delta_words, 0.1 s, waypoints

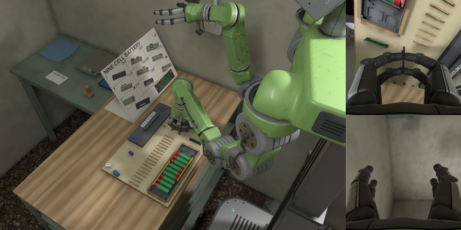R -18 570 1048, -84 18 51, -52 0 -85, 126, tips 18 -74 147, 18 74 147, -18 74 147, -18 -74 147. L 33 1055 859, 0 100 1, -98 -1 21, 0, tips 18 8 130, 18 -7 130, -18 -8 130, -18 7 131. Base. Camera 1120, 0 75 67, 100 0 0

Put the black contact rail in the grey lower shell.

R left 1 near 1 tipaway 0 L left 3 up 2 near 22 ccw 12t500496497i500507496m500508495r500491495 B500500500
